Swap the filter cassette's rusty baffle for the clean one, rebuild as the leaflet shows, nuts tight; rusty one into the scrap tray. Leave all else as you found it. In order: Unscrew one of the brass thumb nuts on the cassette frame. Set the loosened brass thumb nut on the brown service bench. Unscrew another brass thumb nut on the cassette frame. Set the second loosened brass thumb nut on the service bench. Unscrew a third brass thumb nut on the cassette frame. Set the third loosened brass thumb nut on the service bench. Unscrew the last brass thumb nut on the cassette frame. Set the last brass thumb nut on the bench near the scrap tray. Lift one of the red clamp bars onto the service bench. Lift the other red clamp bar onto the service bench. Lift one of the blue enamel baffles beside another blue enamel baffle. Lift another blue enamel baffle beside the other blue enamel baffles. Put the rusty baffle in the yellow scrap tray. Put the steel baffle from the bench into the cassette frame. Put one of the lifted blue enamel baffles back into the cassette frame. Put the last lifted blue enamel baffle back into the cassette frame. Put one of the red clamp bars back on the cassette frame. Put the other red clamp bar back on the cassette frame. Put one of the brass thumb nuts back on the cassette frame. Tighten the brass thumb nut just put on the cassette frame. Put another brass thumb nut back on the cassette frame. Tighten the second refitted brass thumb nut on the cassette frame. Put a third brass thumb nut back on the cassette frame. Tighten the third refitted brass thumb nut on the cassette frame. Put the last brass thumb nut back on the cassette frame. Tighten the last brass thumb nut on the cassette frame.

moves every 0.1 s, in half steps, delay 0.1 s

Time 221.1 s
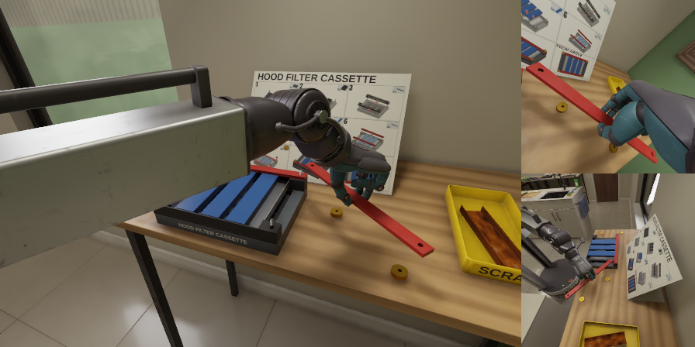C530 R538573355511599505588488545018t515531622i524564623m506564623r492528566l483530558e491526322

R391498517500468500500
R379500518500464500500
R372500517498462501500
R370502518499462502500
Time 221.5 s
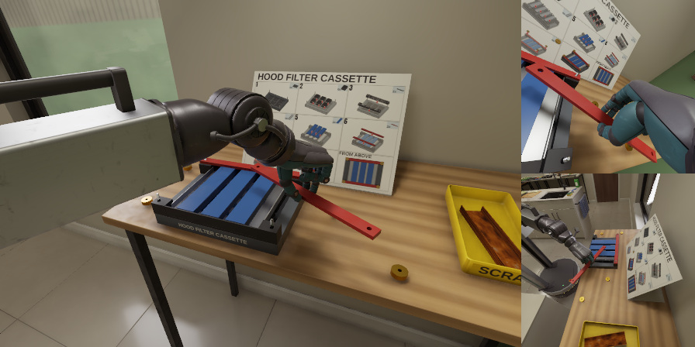C530 R517572358510599508577487563018t515531622i524564623m506564623r492528564l483531556e474524318

R370502518501462502500
R373500519501462502500
R379500518501464502500
R396502515501468502500
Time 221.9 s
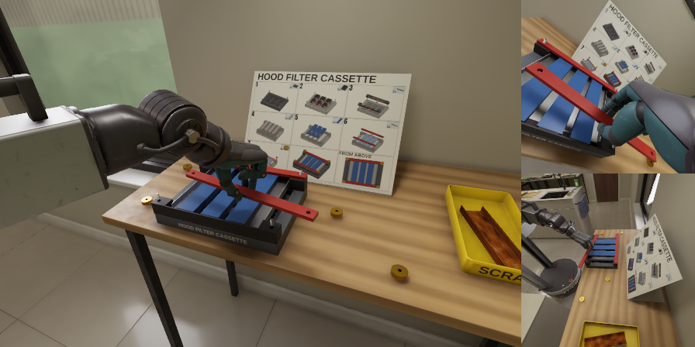C530 R488572362508599510555487582018t515531622i524564623m506564623r492528564l483531556e455524315

R421504513499476502500
R453508510499486502500
R479510506501492502500
R490506503
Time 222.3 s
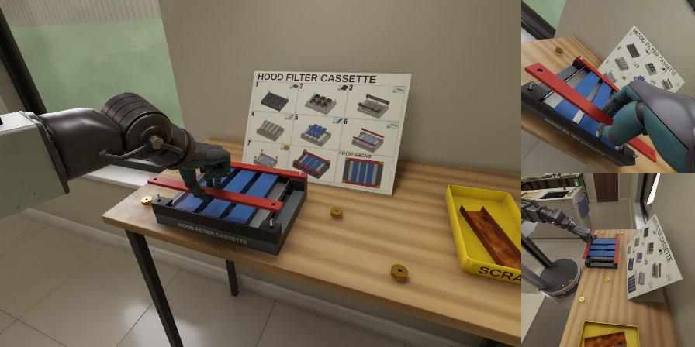C530 R470573365505599511539488591018t515531622i524564623m506564623r492528564l483531556e444525314

hold
R501500502
hold
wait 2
R501500502
